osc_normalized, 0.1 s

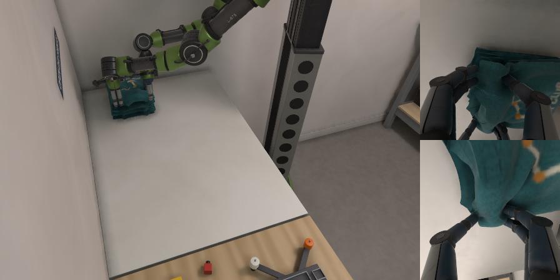R 549 40 886, 2 -9 -100, 25 -96 9, 41, tips 0 -29 146, 12 31 147, -12 28 147. L 689 87 886, 3 -9 -100, 32 -94 9, 40, tips 0 30 145, 12 -28 147, -12 -27 147. Base. Camera 305 1298 1791, -3 -72 -69, -100 1 2

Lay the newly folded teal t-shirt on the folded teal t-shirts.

[0.000, 0.000, 0.000, 0.000, 0.000, 0.000, 0.36, 0.000, -0.017, 0.000, 0.000, 0.007, -0.005, 0.000, 0.012, 0.000, 0.000, 0.000, 0.000, 0.000, 0.000, 0.000, 0.36, 0.000, 0.009, -0.007, 0.000, -0.013, 0.000, 0.000, -0.017, 0.001, 0.000, 0.000, 0.000]
